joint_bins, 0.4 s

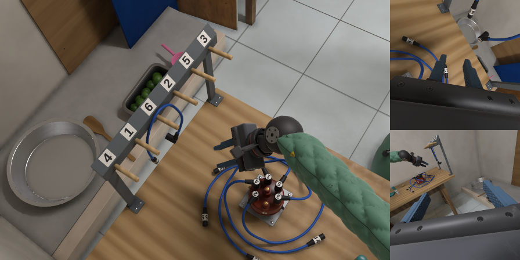R joints 6 32 -16 132 -98 45 -30, 593 -72 187, 39 92 -7, 92 -39 -10, 110. L joints 85 104 -100 121 39 -53 -89, 580 748 152, 60 39 -70, 71 -66 25, 36. Torso joints 671. Camera 282 1062 1198, 34 -29 -89, -78 -62 -10

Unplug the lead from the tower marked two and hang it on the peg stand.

128 128 128 128 128 128 128 255 132 130 136 137 158 72 148 76 128
